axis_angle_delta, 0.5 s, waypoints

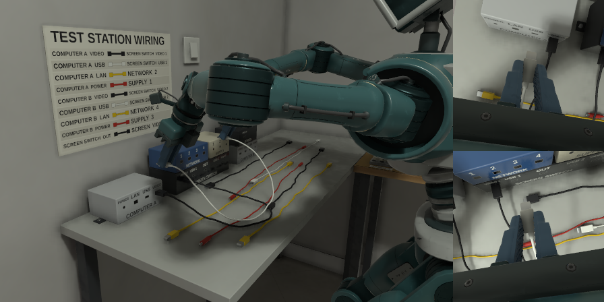R 517 48 181, 50 -1 -87, -1 -100 1, 15. L 539 287 158, 49 1 -87, 2 -100 0, 15. Base. Camera -28 906 420, 51 -81 -27, -84 -54 1

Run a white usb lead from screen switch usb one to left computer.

right position: 5.6 1.3 -8.0; rotation: 0.24 -0.16 0.96 1.1; gripper: 0.0
left position: 3.6 0.2 -5.6; rotation: 0.15 -0.50 -0.85 1.1; gripper: 0.0
